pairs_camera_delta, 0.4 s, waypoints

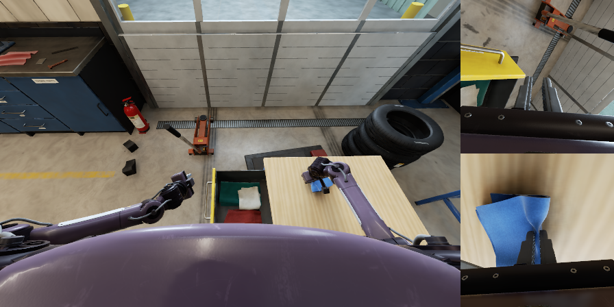R 435 143 833, 27 42 87, -93 33 13, 7. L -195 119 756, 6 -17 98, -37 -92 -14, 15. Base. Head 0 58. Camera 1618, 0 -53 -85

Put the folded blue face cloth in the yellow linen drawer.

R: position x=+19 y=-51 z=-65 rotation rx=+10.3 ry=-6.9 rz=+7.5 grip=-3 | L: position x=+1 y=+0 z=-1 | base forward=+0 left=+0 turn_left=+0.0
